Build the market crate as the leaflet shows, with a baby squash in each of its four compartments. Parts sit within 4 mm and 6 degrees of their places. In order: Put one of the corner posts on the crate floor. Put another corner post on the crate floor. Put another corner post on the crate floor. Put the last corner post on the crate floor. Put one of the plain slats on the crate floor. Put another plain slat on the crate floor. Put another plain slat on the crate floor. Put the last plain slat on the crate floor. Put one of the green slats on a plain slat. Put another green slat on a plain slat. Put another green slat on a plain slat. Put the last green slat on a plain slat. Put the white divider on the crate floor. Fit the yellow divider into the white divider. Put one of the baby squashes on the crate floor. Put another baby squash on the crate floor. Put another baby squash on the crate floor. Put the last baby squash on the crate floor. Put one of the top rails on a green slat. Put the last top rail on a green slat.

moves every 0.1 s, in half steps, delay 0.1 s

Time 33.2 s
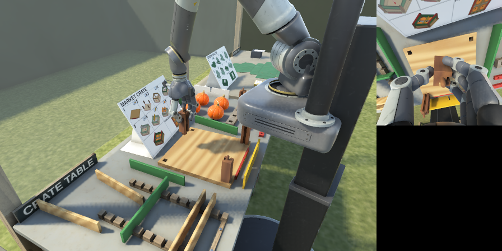C530 R491621473504600505560494580029t500477675i530515676m500529679r470517676e520470424

R425524415498470501500e478524451
R432536424499478503500t500509497i500501500m500485495
R443548434499486503500
R465554461498492501500
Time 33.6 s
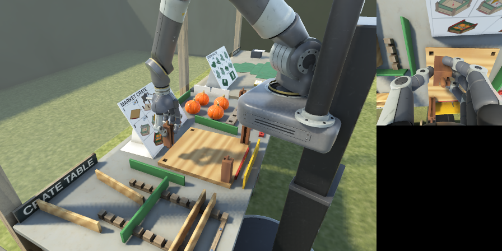C530 R476629456503600505545494589029t500477675i530516676m500529679r470517676e513478414

R486550485m500483495
R497532499
R501512502
R502502499501500502500
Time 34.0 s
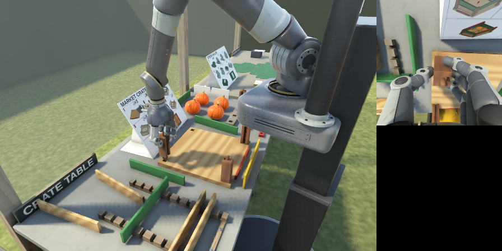C530 R474637454503600504544495590029t500477675i530516676m500529679r470517676e509483415

hold
hold
hold
hold
R497510499500498500500
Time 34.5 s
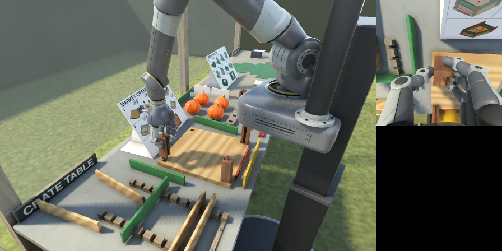C530 R474637454502600505544495590029t500477675i530516676m500529679r470517676e509483415

R496522497500496500500
R497528499
R500526500
R503516501
